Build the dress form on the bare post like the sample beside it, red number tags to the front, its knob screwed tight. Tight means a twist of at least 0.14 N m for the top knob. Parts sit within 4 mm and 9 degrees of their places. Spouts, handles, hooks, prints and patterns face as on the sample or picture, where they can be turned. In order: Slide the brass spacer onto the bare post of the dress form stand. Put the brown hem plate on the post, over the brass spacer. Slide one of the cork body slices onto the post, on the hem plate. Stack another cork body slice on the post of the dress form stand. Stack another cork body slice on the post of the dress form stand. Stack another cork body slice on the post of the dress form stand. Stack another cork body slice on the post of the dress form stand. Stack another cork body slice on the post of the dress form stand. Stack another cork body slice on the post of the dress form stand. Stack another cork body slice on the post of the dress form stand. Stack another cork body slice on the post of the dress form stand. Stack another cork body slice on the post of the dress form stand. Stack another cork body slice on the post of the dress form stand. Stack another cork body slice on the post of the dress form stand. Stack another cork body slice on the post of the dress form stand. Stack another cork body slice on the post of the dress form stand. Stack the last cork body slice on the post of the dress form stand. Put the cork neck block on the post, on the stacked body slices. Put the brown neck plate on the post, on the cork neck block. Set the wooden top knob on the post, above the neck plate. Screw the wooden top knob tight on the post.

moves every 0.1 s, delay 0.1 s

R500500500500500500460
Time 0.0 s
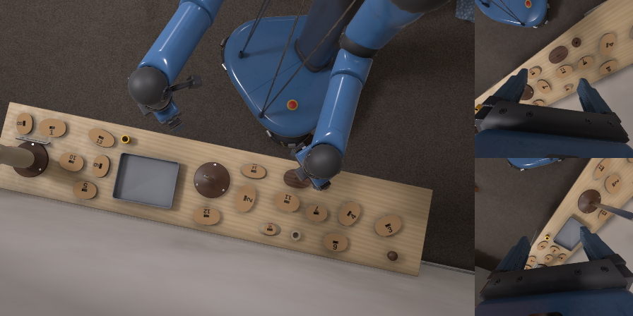C585 R458761299500600500556500417094e488727369 L548788266500600500556500417094e574747340

R500501502499502499460 L500501501501498500500
R499502504498504499460 L500503501502496501478
R498505507497508498500 L500505502503492502500
R497508510496513496460 L499508504504488503500
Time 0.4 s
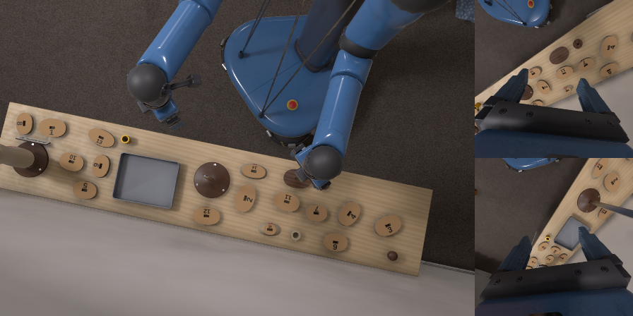C585 R458762300501600498552498415082e488728370 L548789266499600502560502420085e574747339

R496509512495516495466 L499509504506486503500
R496510514494516494500 L499510505507484503500
R496510514494516494500 L499510504507483503500
R495510514494517495500 L499510504507484503500
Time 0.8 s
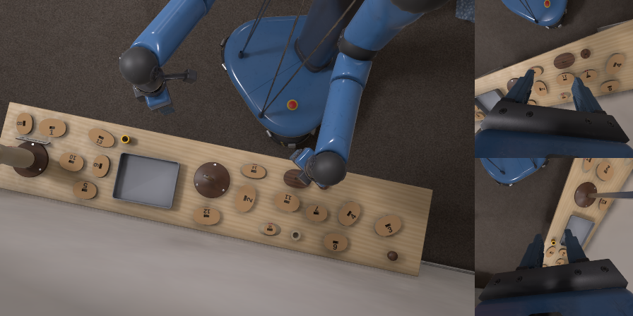C585 R457766304507599490533489406041e488733377 L548793268494599509574511433072e573747338

R495510513494517495500 L499509504507484503500
R496510513494517494500 L498508505507484502500
R496510513494517494500 L498508505507484502500
R495510514495517494500 L499508504508484502500
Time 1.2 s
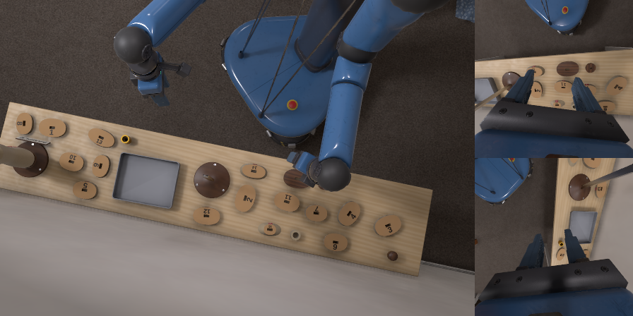C585 R454771311512597478503477403041e489738387 L547797270485597518588521458072e572747337

R494510514495517495500 L499507504508484502500
R494510513494517495500 L498506504508484502500
R495510513494516495500 L498506504508484502500
R495510513494517495500 L499506504509485501500
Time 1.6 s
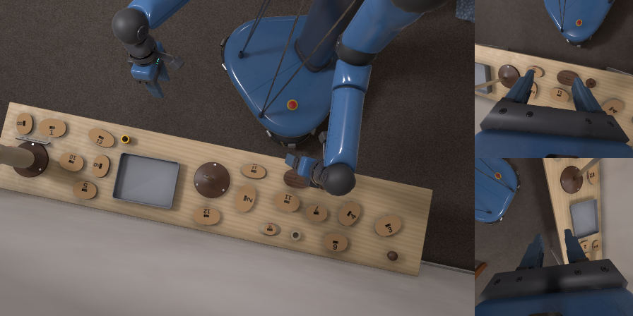C585 R452776317513593466476470408041e491742396 L546801272477594525595528485072e572747336

R494510513494517495500 L499506504509485501500
R494510514494517494500 L498505504509484501500
R494510514494517494500 L498504504509485501500
R494509513494517495500 L498504503509485501500
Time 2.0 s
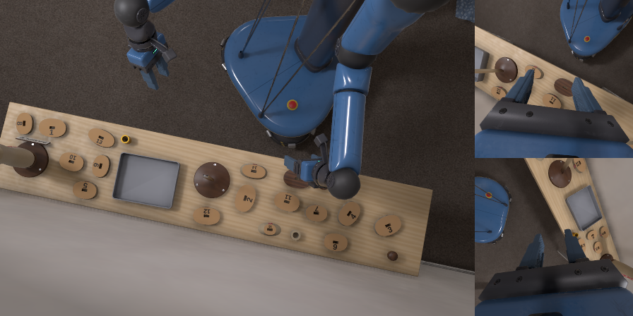C585 R449780323511589455450465420041e496745405 L545803273468589531595530512072e572747335

R494509513494516495500 L498504503509485501500
R494510514494516495500 L498504503509485501500
R494510514494517495500 L498503503510485501500
R493509514495517495500 L498503502510485501500
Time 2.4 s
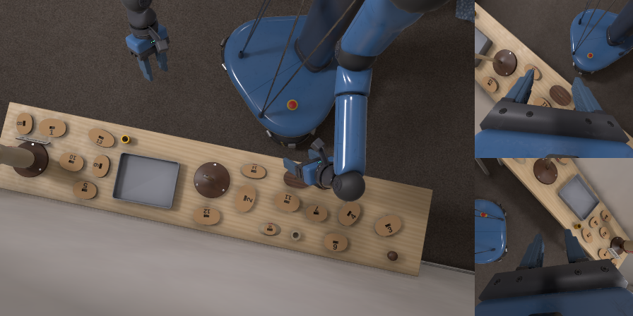C585 R446784328506584446432464436041e501747413 L545805274460585535590529534072e571748334

R493509514495517494500 L498502502510486501500
R493510514494517494500 L498502502511486500500
R493510514494517495500 L498502502511486500500
R493510514494517495500 L498501502511486501500
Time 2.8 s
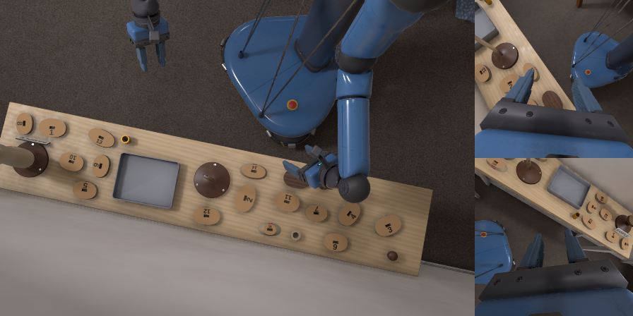C585 R443789335497578438413467463041e507747419 L543806275449577538577521560072e571748332

R493510514494517495500 L498501502511486501500
R493510515494517495500 L499501501511486500500
R493509515494517495500 L499500501511487500500
R493510515495517495500 L498500501511488501500
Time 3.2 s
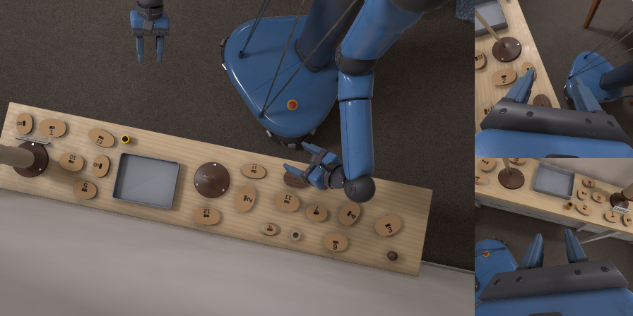C585 R440793340488574434405472486041e514747424 L543807276441571539564511576072e572748331

R493510515495517495500 L499500500509490501500
R493509515494517495500 L499500500506493500500
R493510515494517495500 L499499500504496500500
R492510515494517494500
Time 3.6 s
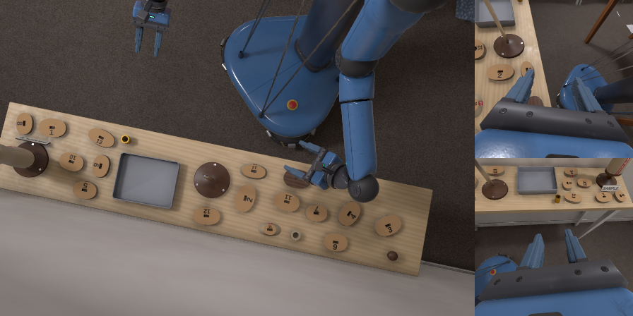C585 R436797348474569432403481517041e520747427 L542807276434565539551500586072e572747330

R492510516494517494500
R492510516494517495500
R493510516495516495500
R494509515495515495500
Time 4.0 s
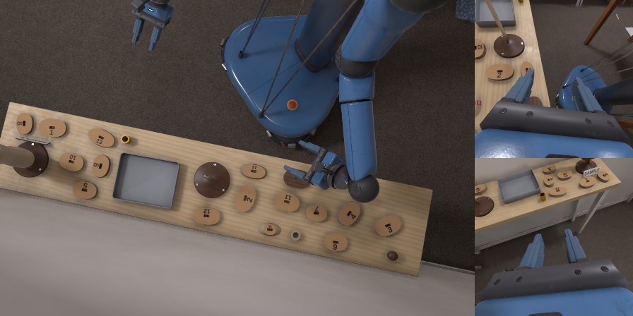C585 R433802355463566434410492543041e524746428 L542807276434564539551500586072e572747330

R495507512496513496500
R496506509497510497500
R498503505498506499500
R499501502
